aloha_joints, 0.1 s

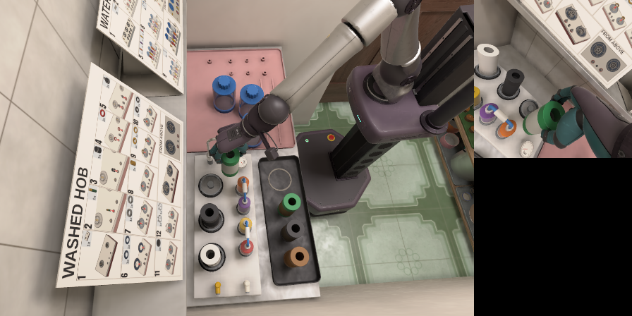R joints -8 33 15 93 -42 25 48, 618 184 1053, -1 0 -100, 100 8 -1, 49, tips 15 14 124, 25 79 125, 7 78 125, -10 42 56, -22 41 51. Torso joints 748. Base. Camera 673 526 1881, -8 -37 -92, -99 14 3
[-0.145, 0.569, 0.267, 1.618, -0.728, 0.435, 0.831, 0.51, 0.015, 0.014, 0.124, 0.025, 0.079, 0.125, 0.007, 0.078, 0.125, -0.010, 0.042, 0.056, -0.022, 0.041, 0.051, 0.748, 0.000, 0.000, 0.000]

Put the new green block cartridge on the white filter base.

[-0.170, 0.759, 0.258, 1.416, -0.772, 0.448, 0.838, 0.36, 0.017, 0.044, 0.117, 0.023, 0.063, 0.122, 0.006, 0.064, 0.121, -0.011, 0.043, 0.056, -0.021, 0.041, 0.051, 0.747, 0.000, 0.000, 0.000]
